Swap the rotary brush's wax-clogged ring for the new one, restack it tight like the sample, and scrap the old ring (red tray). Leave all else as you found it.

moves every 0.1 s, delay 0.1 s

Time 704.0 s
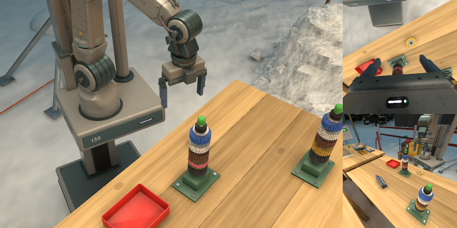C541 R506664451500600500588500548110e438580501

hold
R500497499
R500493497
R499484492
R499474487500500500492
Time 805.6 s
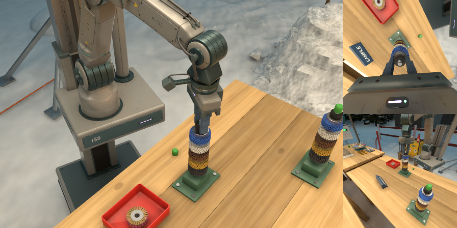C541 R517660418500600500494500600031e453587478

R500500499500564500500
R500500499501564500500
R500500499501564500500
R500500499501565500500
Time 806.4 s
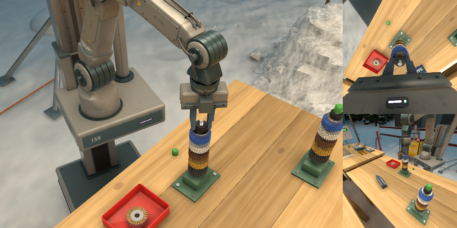C541 R517660418500600500599500485030e457587481

R500500499500564500500
R500500499500564500500
R500500499501564500500
R500500499501564500500
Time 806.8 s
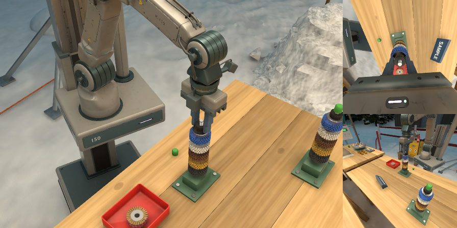C541 R517660418500600500550500414031e458587482

R500500499501564501500
R500500499501562501500
R500500499501552500500
R500500499500538500500
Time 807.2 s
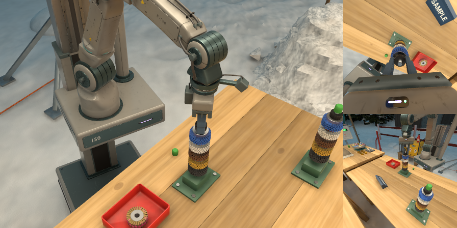C541 R517660418500600500470500405030e460587484

R500500499500521500500
hold
hold
R500500499500500500510
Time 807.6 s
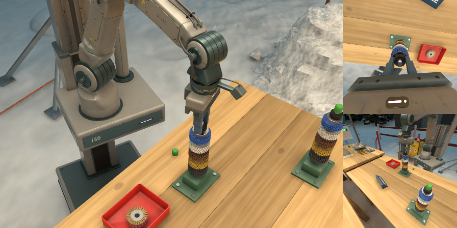C541 R517660418500600500453500412030e460587484

hold
R500500500501499500500
R500500501501484500500
R500500500500462500500
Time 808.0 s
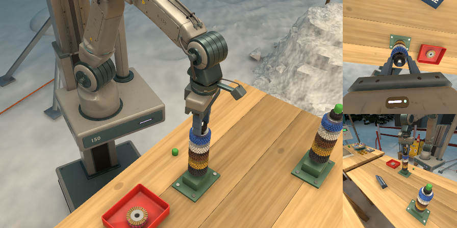C541 R517660418500600500459500409040e460587484

R500500500499446499500
R499500500500440499500
R499500500500439500500
R500500500500439500500
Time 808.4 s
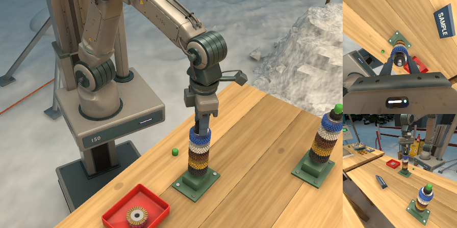C541 R517660417500600500545500411040e459587482

R501500500500439500500
R500499500500439499500
R500500500500439499500
R500500500500439500500
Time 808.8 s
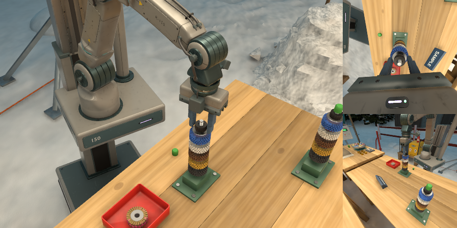C541 R517660417500600500594500465040e457587481

R500500500499439500500
R500500500500439500500
R499500500500439500500
R500500500500439500500
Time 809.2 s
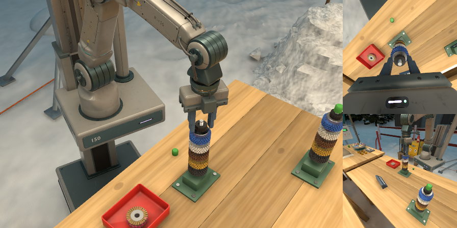C541 R517660417500600500583500556040e456587479

R500500500500439499500
R500499500500439499500
R499500500500440500500
R500500500499440500500
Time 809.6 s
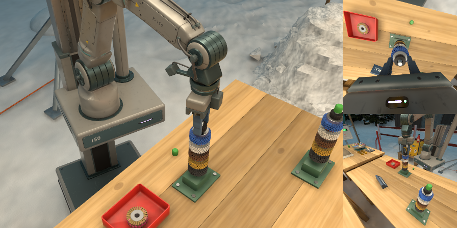C541 R517660418500600500513500599040e454587478

R500500500499439500500
R500500500500439500500
R500500500500439500500
R500500500500439500500
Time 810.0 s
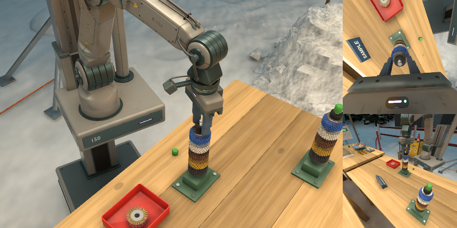C541 R517660418500600500442500582040e452587476

R499500500500439500500
R500500500500439500500
R500500500500439499500
R500500500500439499500
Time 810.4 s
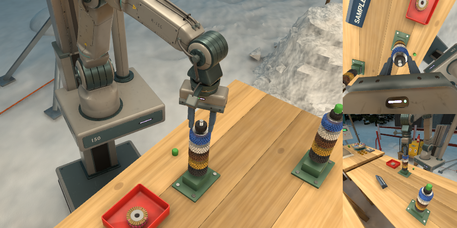C541 R517660418500600500400500500040e451587474

R500500500500451500500
R500500500500470500460
R500500500500487500500
hold
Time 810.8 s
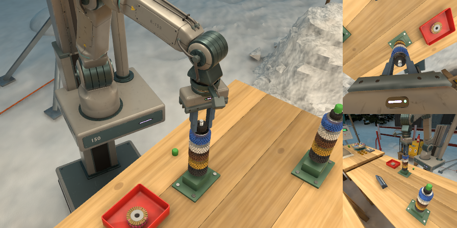C541 R517660417500600500407500463031e450587473

R500499500500499500500
hold
R500500500500515500500
R500500500500539500500
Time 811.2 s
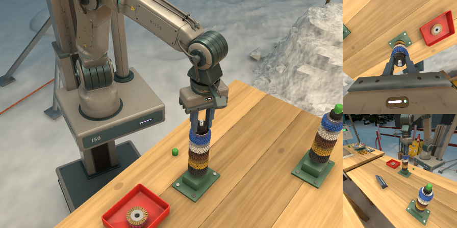C541 R517660417500600500405500468030e450587473

R500500500500558500500
R500500500500564500500
R500500500500564500500
R500500500500564500500
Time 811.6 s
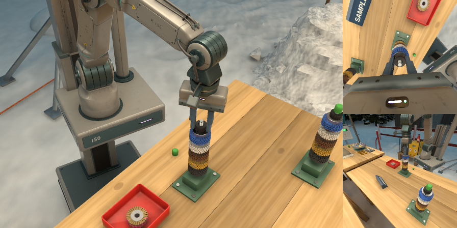C541 R517660417500600500413500549030e451587475

R500500500500564500500
R500500500500564500500
R501500500501564500500
R501500500501564500500
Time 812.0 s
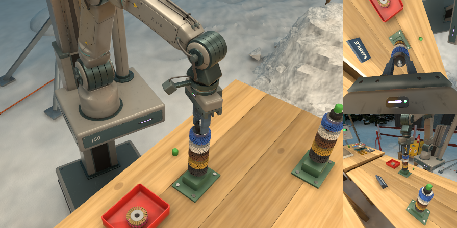C541 R516660418500600500483500598030e453587477

R501500500501564500500
R501500499501564500500
R501500499501564500500
R501500499501564500500
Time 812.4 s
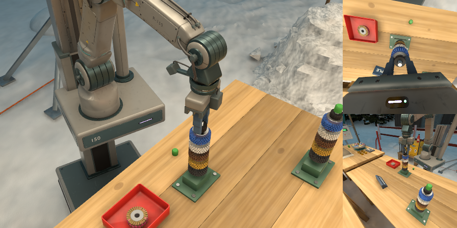C541 R516660418500600499565500576030e455587479

R501500499501564500500
R501500499501564500500
R500500499500564500500
R500500499500564500500
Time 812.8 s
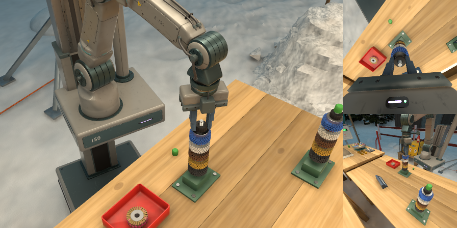C541 R517661418500600500600500497030e456587480

R500500499500564500500
R500500499500564500500
R500500499500564500500
R500500499500564500500
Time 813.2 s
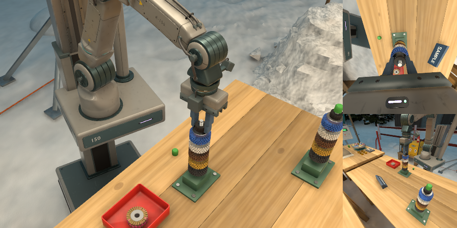C541 R517661418500600500551500414030e458587482

R500500499500564500500
R499500499501564500500
R499500499501557500500
R499500499501546501500
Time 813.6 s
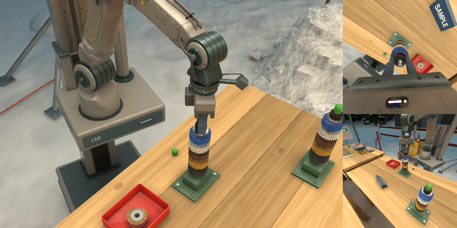C541 R517661418501600499472500404030e460587484

R499500500501530501500
hold
R499500500500503500500
hold
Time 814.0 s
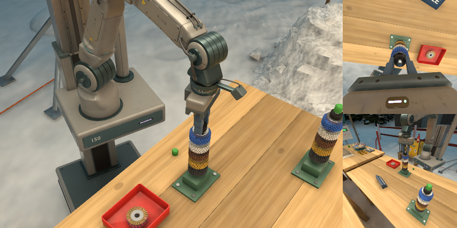C541 R517661418500600500454500411030e460587484

hold
R499500500500500500510
hold
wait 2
R500500500500494500500
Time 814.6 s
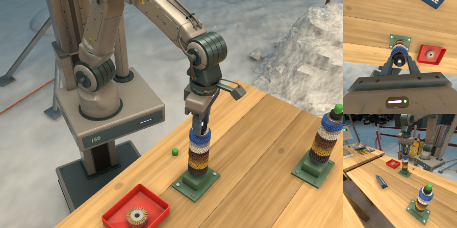C541 R517661418500600500454500411040e460587484

R500500500500473500500
R500500500500451500500
R500499500500439500500
R500499500500436500500
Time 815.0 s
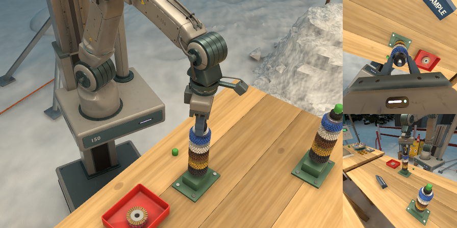C541 R517661418500600500497500400040e459587483

R500500500500436499500
R500500500500436499500
R500500500500436500500
R500500500500436500500
